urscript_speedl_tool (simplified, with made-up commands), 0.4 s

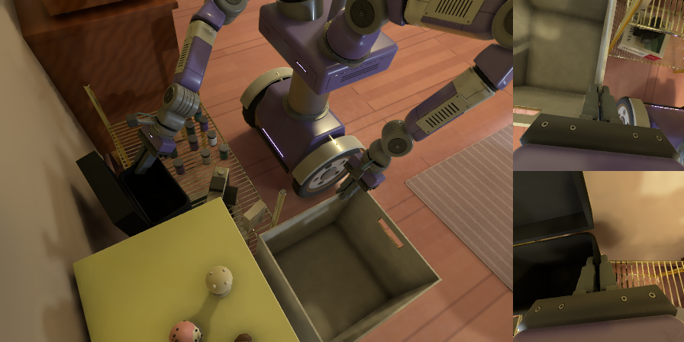R -281 712 450, -56 70 -45, -63 0 78, 12. L 294 758 411, -33 93 -18, -48 0 88, 9. Camera 1287, 5 85 53, 100 -6 0

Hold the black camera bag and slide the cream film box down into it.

right: speedl(in_tool([-0.001, 0.006, -0.002, 0.00, 0.00, 0.00]), a=5)
right: rq_move(233)
left: speedl(in_tool([0.011, 0.018, 0.004, 0.03, 0.00, -0.08]), a=5)
left: rq_move(239)
